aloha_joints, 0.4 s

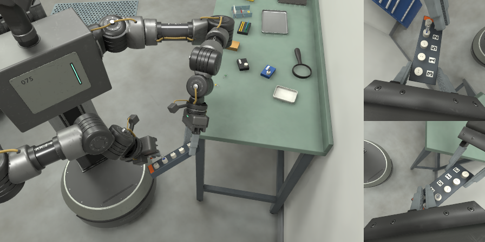R joints 99 -3 -91 88 -59 10 -147, 471 165 960, -3 49 -87, 46 78 42, 7. L joints 74 65 -61 124 -64 -2 -144, 515 272 958, 42 -52 -74, -79 18 -58, 60. Torso joints 659. Camera 938 11 1811, -50 29 -81, 55 83 -5
[1.289, 1.139, -1.066, 2.167, -1.114, -0.042, -2.511, 0.54, 1.737, -0.052, -1.581, 1.541, -1.033, 0.166, -2.561, 0.07, 0.659]

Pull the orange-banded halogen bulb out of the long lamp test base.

[1.285, 1.145, -1.063, 2.168, -1.104, -0.036, -2.513, 0.45, 1.795, -0.005, -1.529, 1.584, -1.072, 0.244, -2.532, 0.00, 0.660]
